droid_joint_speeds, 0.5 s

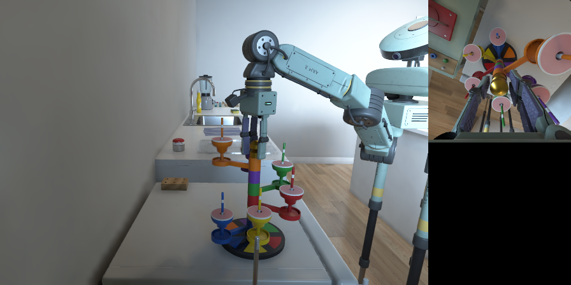R joints -54 121 92 39 68 112 -15, 754 324 1108, 0 0 -100, 43 -90 0, 39. Torso joints 604. Base. Camera 867 972 1292, -1 -97 -25, -100 1 0

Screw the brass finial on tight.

[-0.01, 0.05, 0.14, 0.01, -0.14, -0.05, -2.20, 0.67, 0.000, 0.000, 0.000, 0.000]
